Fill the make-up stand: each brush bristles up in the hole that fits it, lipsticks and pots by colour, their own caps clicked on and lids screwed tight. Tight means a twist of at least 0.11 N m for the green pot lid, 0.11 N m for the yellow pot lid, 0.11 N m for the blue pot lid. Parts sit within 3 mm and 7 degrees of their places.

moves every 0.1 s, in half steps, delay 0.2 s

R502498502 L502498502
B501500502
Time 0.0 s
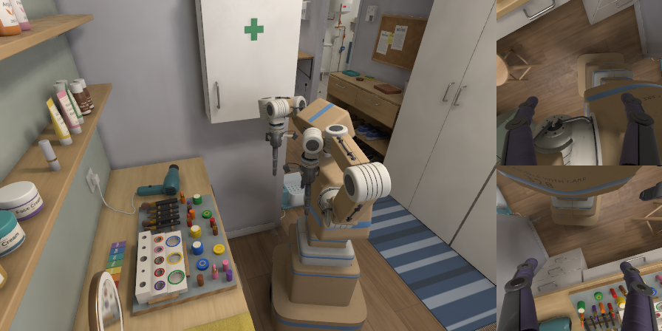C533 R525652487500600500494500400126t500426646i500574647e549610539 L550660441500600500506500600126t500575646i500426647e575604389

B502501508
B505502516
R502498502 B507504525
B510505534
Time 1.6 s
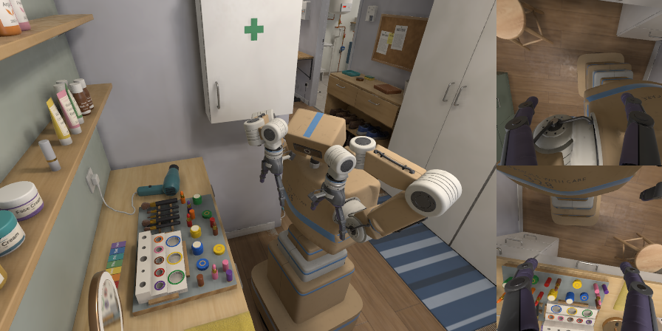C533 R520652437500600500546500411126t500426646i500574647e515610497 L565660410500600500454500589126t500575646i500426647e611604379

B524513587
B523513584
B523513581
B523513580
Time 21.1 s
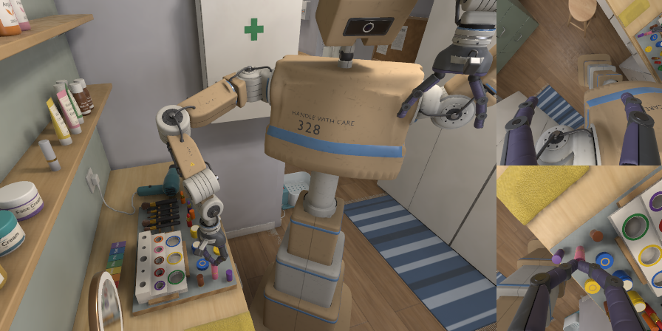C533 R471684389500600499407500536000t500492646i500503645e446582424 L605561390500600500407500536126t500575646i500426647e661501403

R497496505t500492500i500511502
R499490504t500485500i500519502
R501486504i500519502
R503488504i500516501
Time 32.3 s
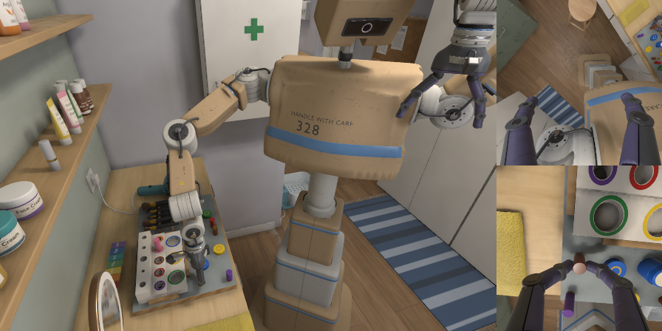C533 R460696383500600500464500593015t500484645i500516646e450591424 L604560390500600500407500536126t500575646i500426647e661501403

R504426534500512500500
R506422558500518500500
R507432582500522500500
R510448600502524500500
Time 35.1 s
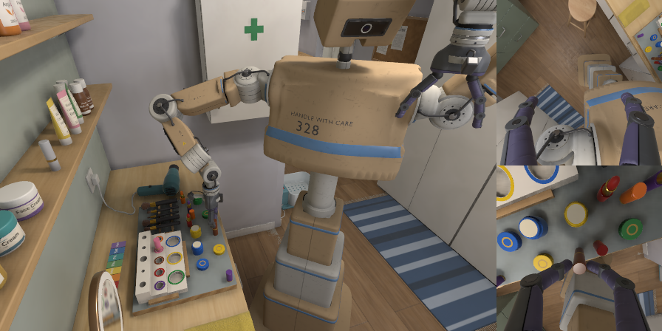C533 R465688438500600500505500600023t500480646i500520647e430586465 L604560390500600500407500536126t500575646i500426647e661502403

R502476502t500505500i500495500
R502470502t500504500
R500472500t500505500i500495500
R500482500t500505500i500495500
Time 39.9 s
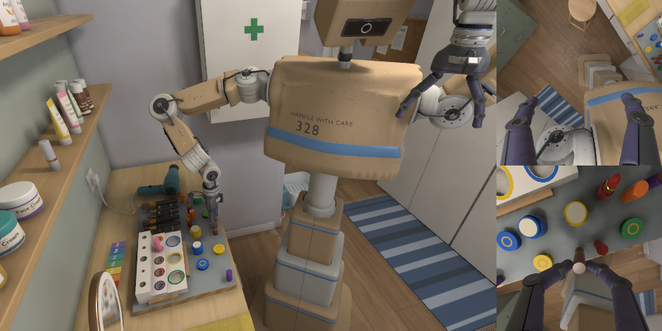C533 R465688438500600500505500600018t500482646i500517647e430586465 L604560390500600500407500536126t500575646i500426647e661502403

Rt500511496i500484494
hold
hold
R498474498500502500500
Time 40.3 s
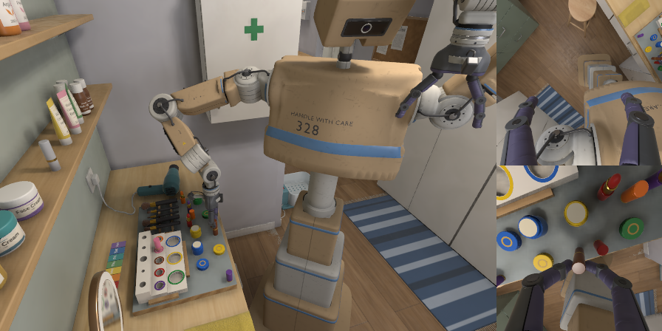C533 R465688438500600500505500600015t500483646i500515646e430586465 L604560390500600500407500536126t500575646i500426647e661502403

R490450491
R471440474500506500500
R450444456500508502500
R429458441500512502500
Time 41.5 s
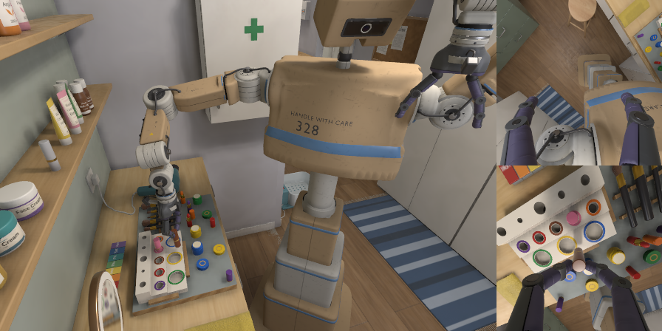C533 R433675410501600500522499598015t500483646i500515646e429577456 L604560390500600500407500536126t500575646i500426647e661502403

R472524476
R489518494
R498504500
hold
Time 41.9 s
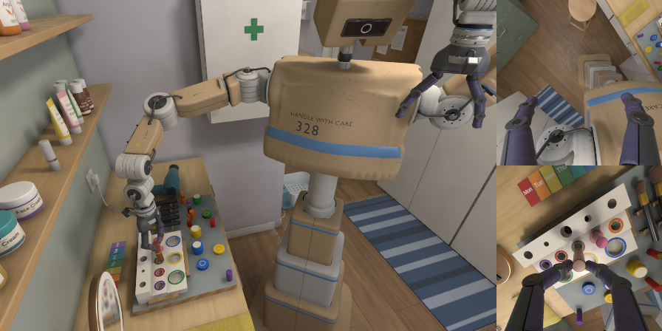C533 R422678401501600500526500597015t500483646i500515646e433579445 L604560390500600500407500536126t500575646i500426647e661502403

R502498502
R502498502500500502500
hold
hold
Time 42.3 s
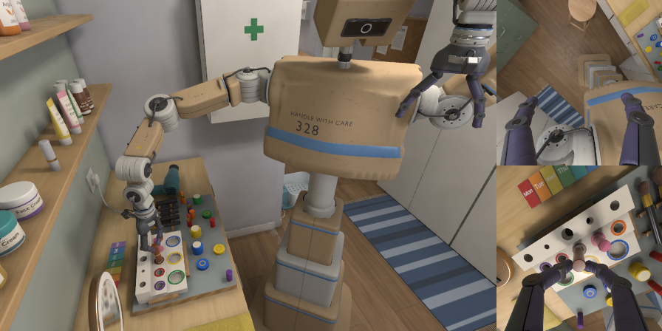C533 R421680400501600500526500596015t500483646i500515646e433580444 L604560390500600500407500536126t500575646i500426647e661502403

R504498501500500502500
R504500501503500504500
R506502501503500506500
R506502501503500506500
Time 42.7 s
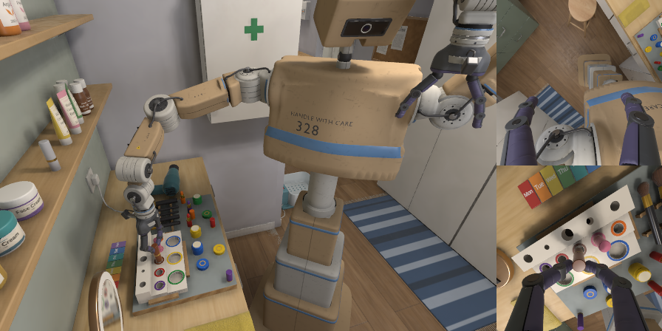C533 R421680400499600500526500596015t500483646i500515646e433580444 L604560390500600500407500536126t500575646i500426647e661502403

R504508501503500506500
R504516501t500508497i500488496
R502524502t500503499i500496499
R502526502t500499500i500501500
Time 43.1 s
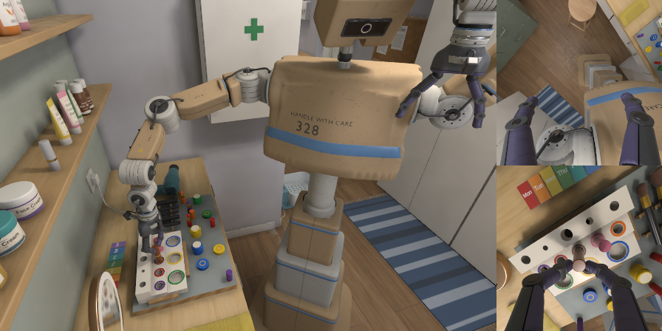C533 R421681400496600502526499596015t500483646i500515646e434581442 L604560390500600500407500536126t500575646i500426647e661502403

R502514502t500497500i500503500
Rt500495500i500505500
Rt500493500i500507500
Rt500495500
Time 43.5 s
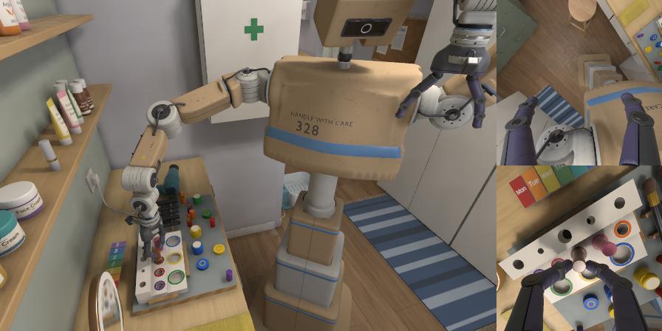C533 R421686400496600503526498596019t500482646i500517647e436584441 L604560390500600500407500536126t500575646i500426647e661502403

R502498502t500498500i500503500
R504492501
R512478500
R526466496500504500500
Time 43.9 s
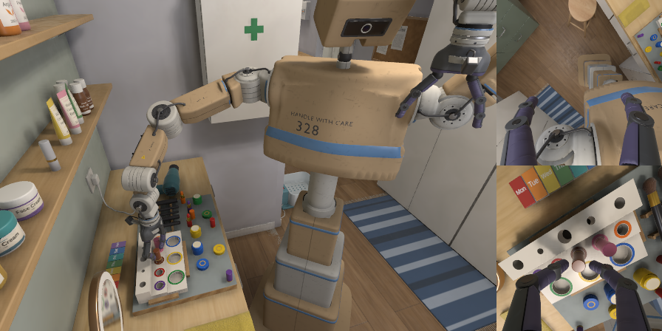C533 R421686401495600503526499596031t500476646i500523647e436584441 L604560390500600500407500536126t500575646i500426647e661502403

R549468492500508500500
R577478485500514498500
R594488482500518498500
R604494479500520498500
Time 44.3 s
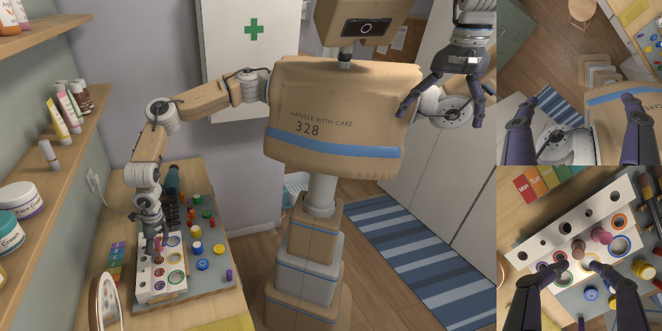C533 R426682400496600503529499596031t500476646i500523647e434582442 L604560390500600500407500536126t500575646i500426647e661502403

R604496479498520498500
R604498481497520496500
R604498481497522496500
R604498481500522498500
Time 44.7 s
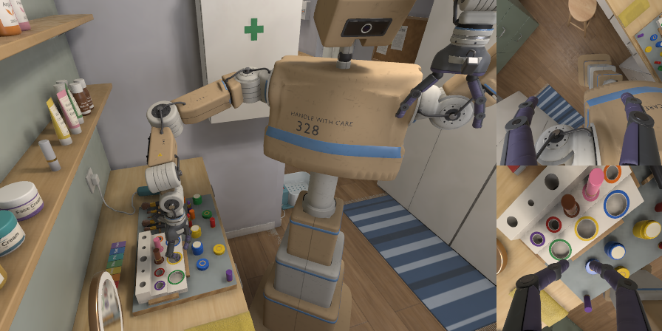C533 R446681395497600502542499591031t500476646i500523647e437584438 L604560390500600500407500536126t500575646i500426647e661502403

R604500479500522498500e540514449
R600506481498520498500
R588520483498518498500
R573532488498514498500
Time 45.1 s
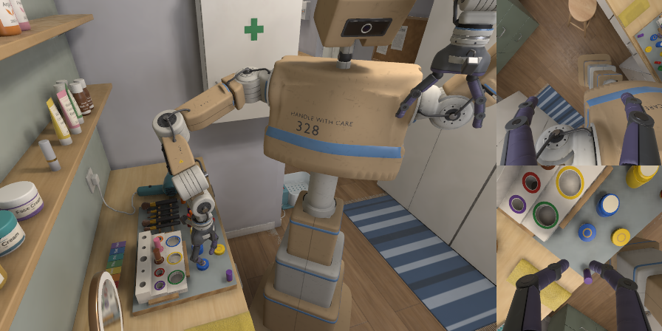C533 R465681391498600501553500585031t500476646i500523647e443588429 L604560390500600500407500536126t500575646i500426647e661502403

R545536492
R522534498
hold
R500504502
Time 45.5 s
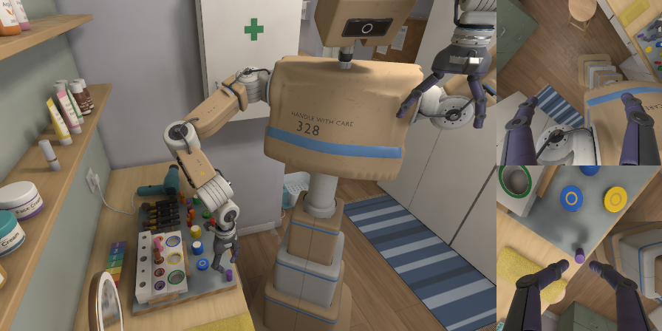C533 R483687387499600500563500578031t500476646i500523647e452593423 L605561390500600500407500536126t500575646i500426647e661502403

hold
hold
hold
hold
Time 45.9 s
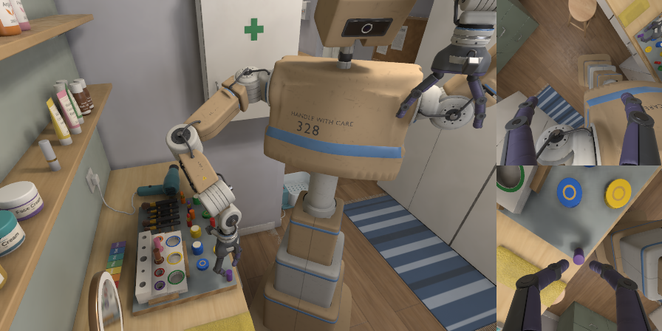C533 R483690387499600500563500578031t500476646i500523647e453595423 L605560390500600500407500536126t500575646i500426647e661502403

hold
R498498502
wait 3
R500510502
R500522502
R500530502
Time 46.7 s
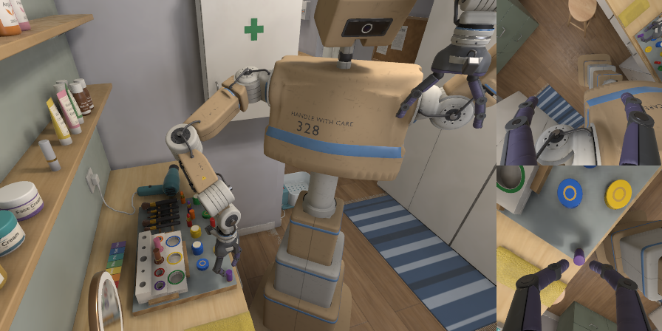C533 R483690387499600500563500578031t500476646i500523647e453595423 L605560390500600500407500536126t500575646i500426647e661502403

R500526502
R500516502
hold
hold
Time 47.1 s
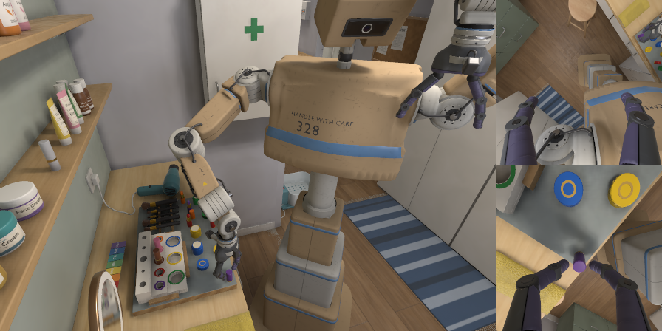C533 R483695387500600500563500578031t500476646i500523647e455598423 L605560390500600500407500536126t500575646i500426647e661502403

Rt500506500i500494500
Rt500510500
Rt500505500i500494500
Rt500505500i500494500
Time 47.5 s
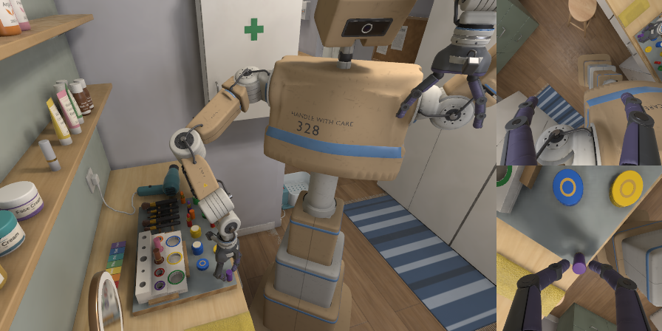C533 R483696387499600500563500578025t500479646i500521647e455598423 L605560390500600500407500536126t500575646i500426647e661502403

Rt500503499i500494498
Rt500507497i500489495
Rt500511495i500484493
hold
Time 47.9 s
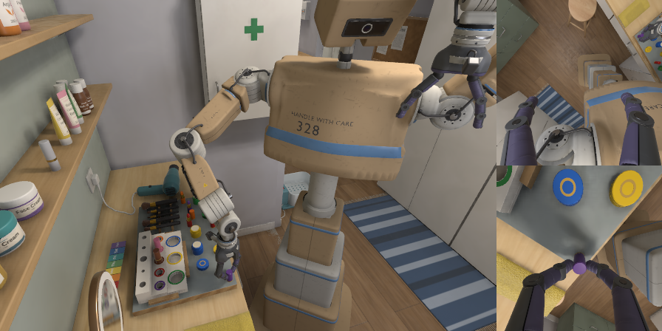C533 R483696387499600500563500578017t500483646i500517647e455598423 L605560390500600500407500536126t500575646i500426647e661502403

hold
hold
R501474504
R497450509
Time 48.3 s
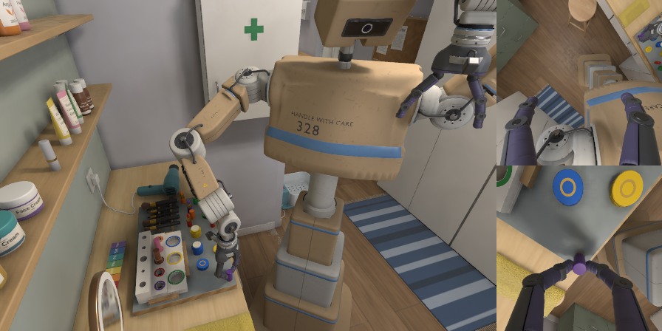C533 R483696387499600500563500578015t500484645i500516646e455598423 L605560390500600500407500536126t500575646i500426647e661502403

R486430525
R473424543e450450527
R462432563e440444540
R454446579e440444553
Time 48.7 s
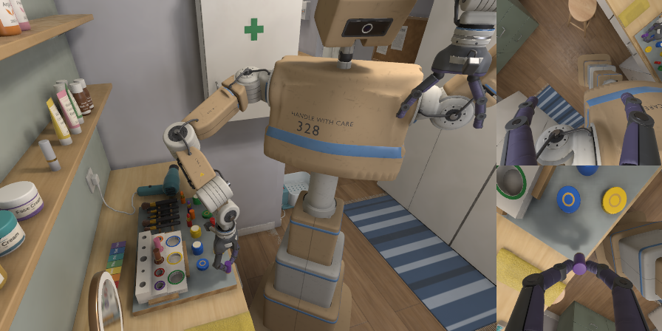C533 R481686390499600499563501578015t500484645i500516646e451594425 L605561390500600500407500536126t500575646i500426647e661502403

R448460590e440452569
R446472592502502498500e447464582
R445484594
R447490594502500500500
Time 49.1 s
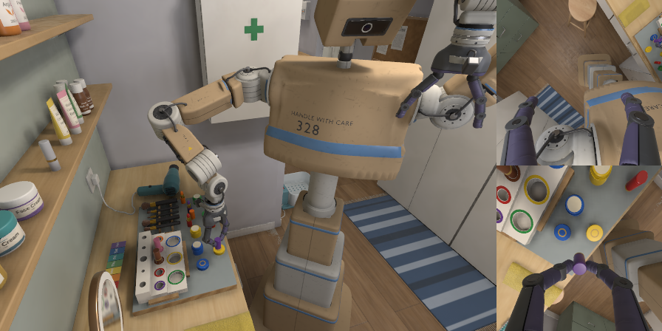C533 R471676406499600499563501578015t500484645i500516646e438583436 L604560390500600500407500536126t500575646i500426647e661501403

R445494594
R445496594
R446498592
R447498594
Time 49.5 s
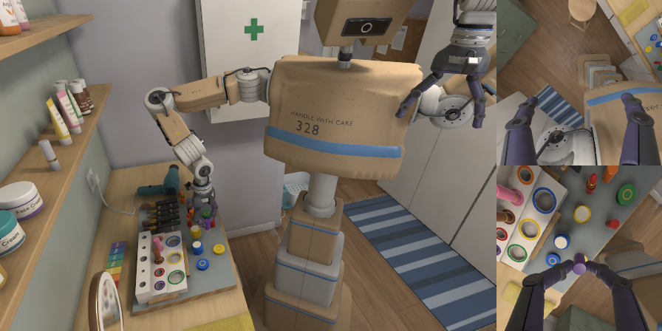C533 R460674425500600500563500577015t500484645i500516646e429579457 L604560390500600500407500536126t500575646i500426647e661501403

R445498594
R446496592
R447496594
R448496592
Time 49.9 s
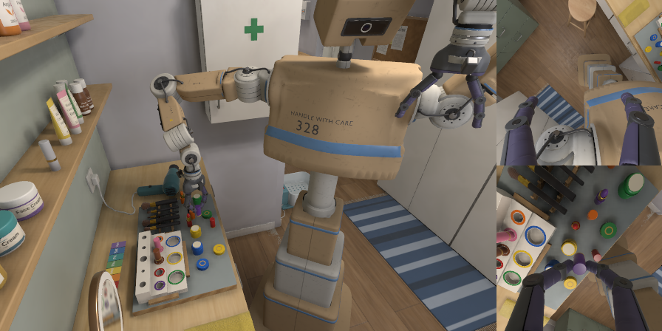C533 R450674442500600500563500578015t500484645i500516646e428574481 L604560390500600500407500536126t500575646i500426647e661501403

R450498587
R454502579
R469510558
R482516535
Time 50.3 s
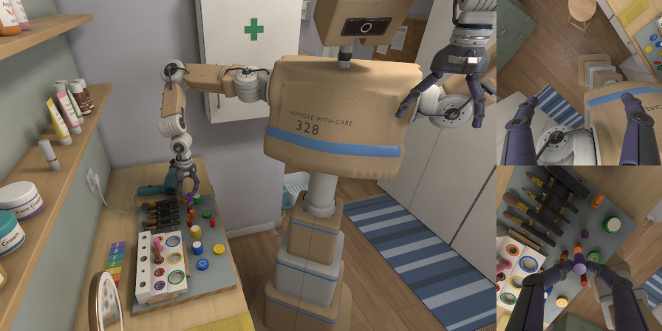C533 R437674463500600500563500577015t500484645i500516646e433567500 L604560390500600500407500536126t500575646i500426647e661501402

R492510515
R499502504
hold
hold
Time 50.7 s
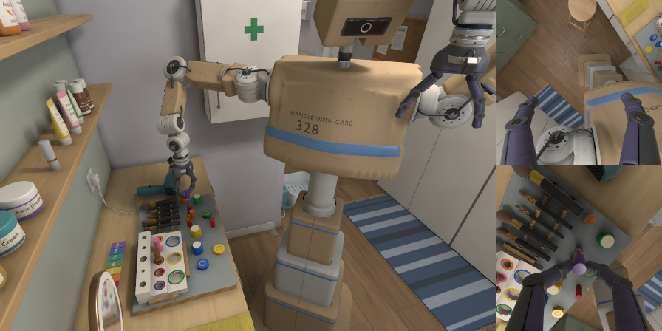C533 R433677470500600500563500578015t500484645i500516646e435564504 L604560390500600500407500536126t500575646i500426647e661501402

hold
hold
R504498499
R506498497
R506496499
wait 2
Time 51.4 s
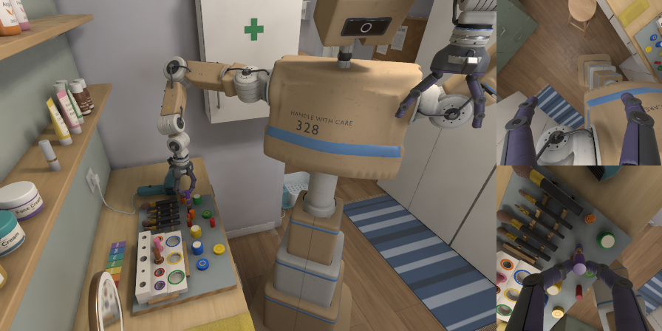C533 R433677470500600500563500577015t500484645i500516646e435565504 L604560390500600500407500536126t500575646i500426647e661501402

hold
R502506500504500501500
R502516498507500505500
R502528500
R502536502t500508497i500489496
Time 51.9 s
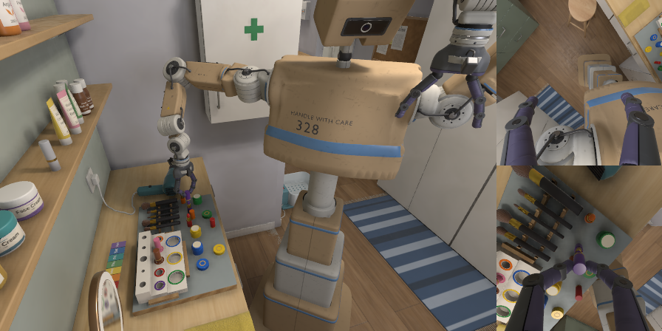C533 R433679469499600502563499577015t500484645i500516646e434565503 L604560390500600500407500536126t500575646i500426647e661501402

R502538502t500503499i500496499
R502532502t500499500i500501500
R502516500t500497500i500503500
Rt500496500i500504500
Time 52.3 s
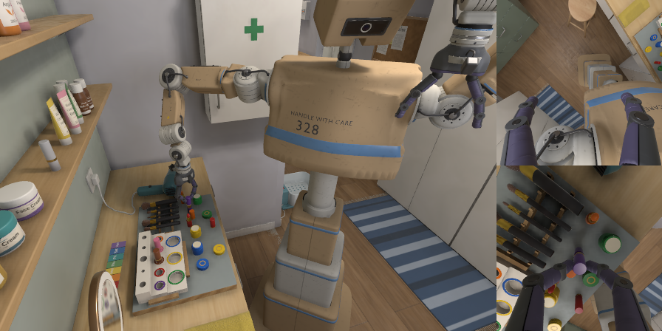C533 R433686469498600503563499577016t500484646i500517647e432569498 L604560390500600500407500536126t500575646i500426647e661501402

hold
R502494502t500497500
R502486502496500499500
R504476501493500495500t500504500i500495500
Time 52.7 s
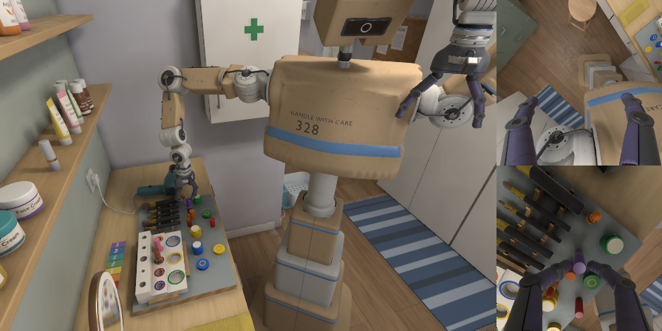C533 R433688469498600503563499577024t500480646i500521647e431570496 L604560390500600500407500536126t500575646i500426647e661501402

R504470501t500504500
R504472501t500504500i500495500
R502482500t500504500i500495500
Ri500495500
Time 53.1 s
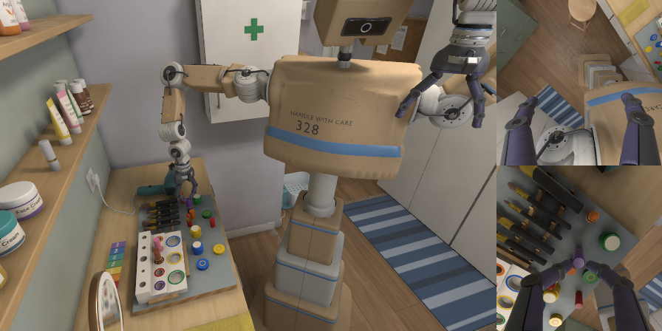C533 R434683469500600500563500578018t500482646i500517647e433568500 L604560390500600500407500536126t500575646i500426647e661501402

R502496502t500504501i500495500
R502496502t500504501i500495500
Rt500504500i500495500
Rt500506500i500495500
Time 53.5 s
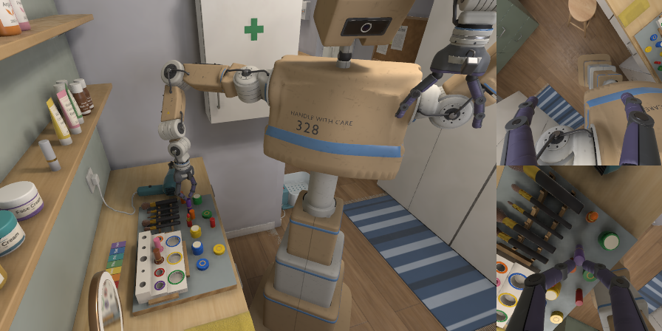C533 R434682469500600500563500577010t500486646i500513647e433567501 L604560390500600500407500536126t500575646i500426647e661501402

R502498502t500506500i500495500
R502502500t500505500i500496500
R502508500t500504498i500494497
R502516502t500504498i500492497
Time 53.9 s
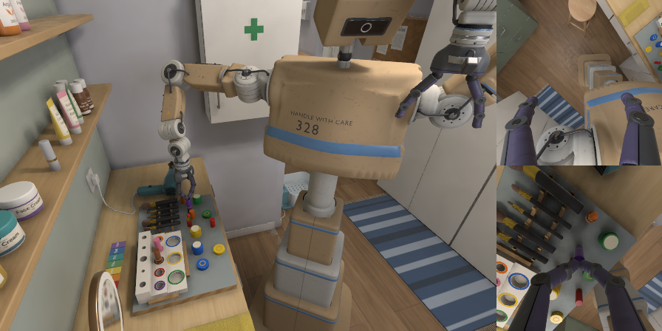C533 R434682469500600500563500577000t500493647i500507647e433567501 L604560390500600500407500536126t500575646i500426647e661501402

R501520506t500506497i500490496
R501524508t500510496i500485494
R499528508t500511495i500482492
hold
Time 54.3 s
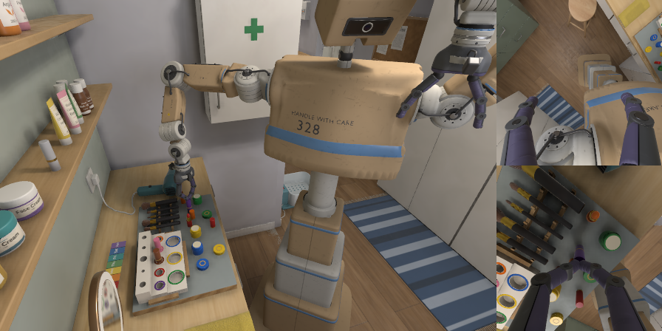C533 R434684469500600500563500577000t500494645i500506646e433567500 L605561390500600500407500536126t500575646i500426647e661501402

R499524506i500483493
R499510504t500503498i500492496
R500498502t500491501i500508500
R502490502t500483501i500517501
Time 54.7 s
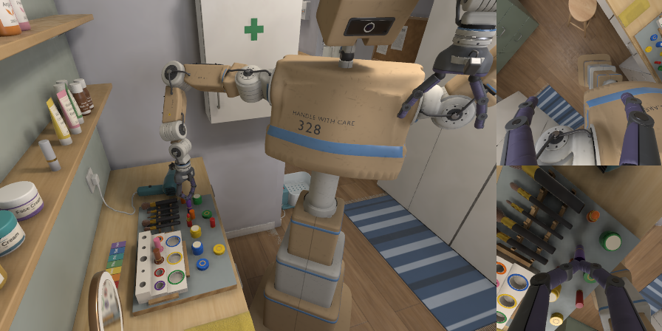C533 R434684469499600500563501577000t500494645i500505645e433567500 L605561390500600500407500536126t500575646i500426647e661501402

R502486502t500484502i500517502
R502488500e506498509
Rt500497500
hold
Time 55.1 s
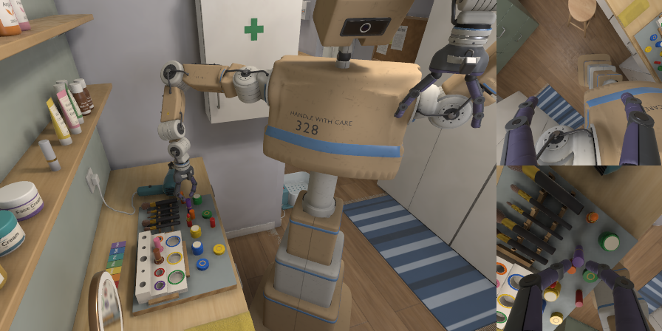C533 R433683469500600500563500577021t500480646i500518646e433567501 L604560390500600500407500536126t500575646i500426647e661501403

R502496502i500501500
hold
R502502502
R504514501
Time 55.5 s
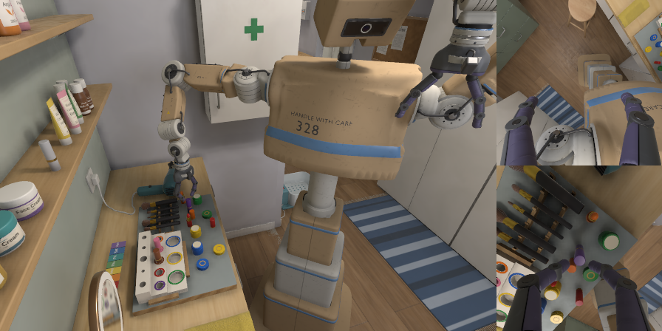C533 R433682469500600500563500577029t500477646i500522647e433567501 L604560390500600500407500536126t500575646i500426647e661502403

R504522501
R502526502
R500520502
R502510502
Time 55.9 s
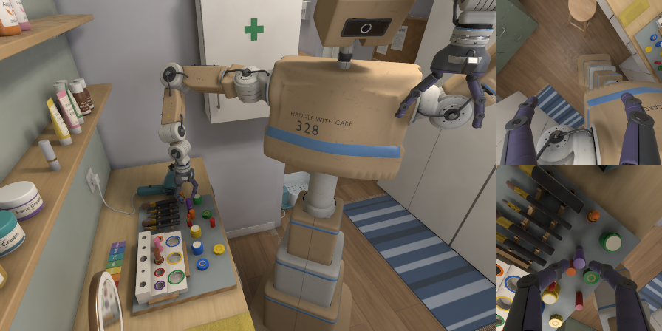C533 R434686469500600500563500577029t500477646i500523647e433568499 L604560390500600500407500536126t500575646i500426647e661502403

hold
hold
Rt500505500i500494500
hold
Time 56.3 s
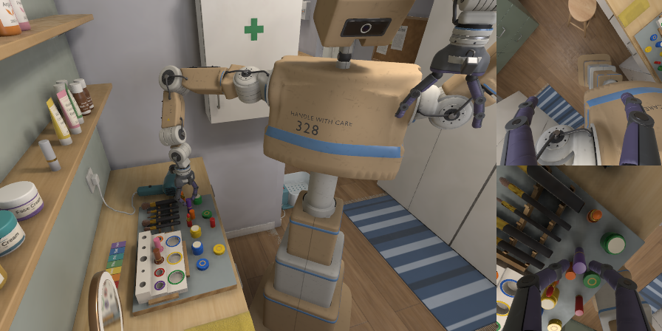C533 R434688469500600500563500577029t500477646i500523647e432570497 L604560390500600500407500536126t500575646i500426647e661502403

Rt500505500i500494500
Rt500505500i500495500
Rt500503499i500495498
Rt500506498i500490496
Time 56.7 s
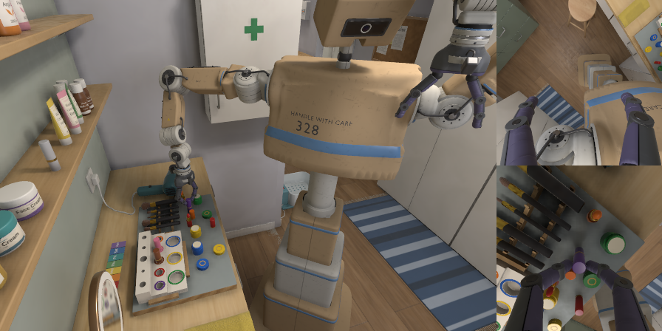C533 R434688469500600500563500577019t500482646i500517647e432570497 L604560390500600500407500536126t500575646i500426647e661502403

Rt500509496i500484493
Rt500510496i500484494
Rt500511496
hold
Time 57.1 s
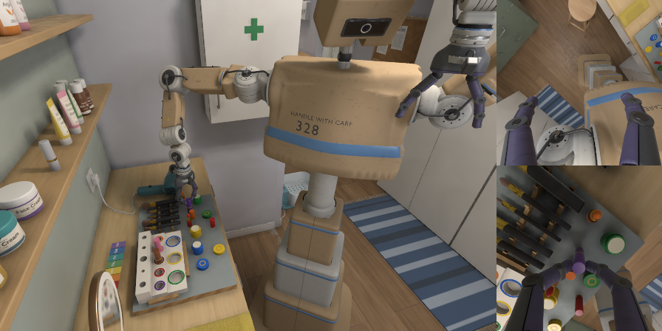C533 R434688469500600500563500577015t500483646i500515646e432570497 L604560390500600500407500536126t500575646i500426647e661502403

hold
R502474498
R501450492
R502432473
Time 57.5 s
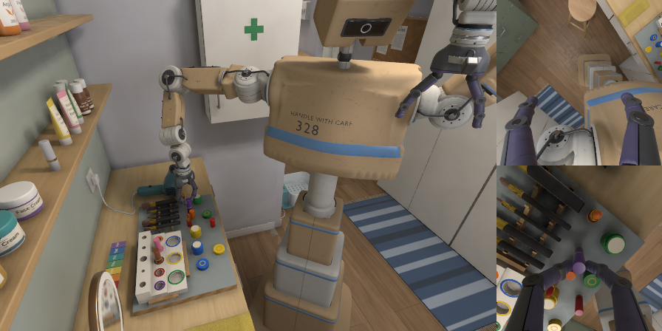C533 R434688469500600500563500577015t500484646i500515646e432570497 L604560390500600500407500536126t500575646i500426647e661502403

R500424451
R498432427
R495444410
R496462399
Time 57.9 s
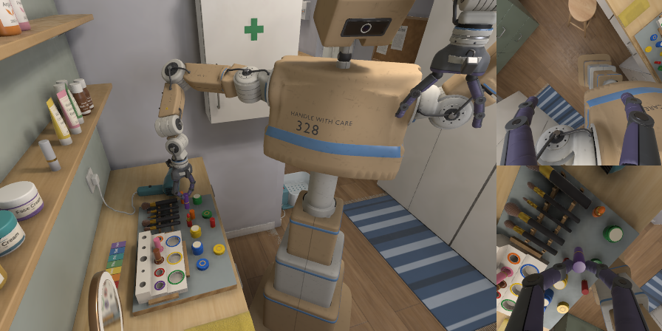C533 R433674462500600500563500577015t500484646i500515646e433566501 L604560390500600500407500536126t500575646i500426647e661502403

R497474395
R498482391
R498488391e483514399
R498494391
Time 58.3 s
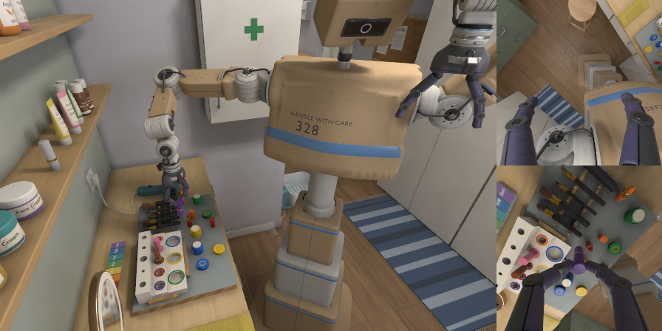C533 R432667441500600500563500577015t500484646i500515646e429570489 L604560390500600500407500536126t500575646i500426647e661502403

R497494393
R497498393
R497498393
R497498393
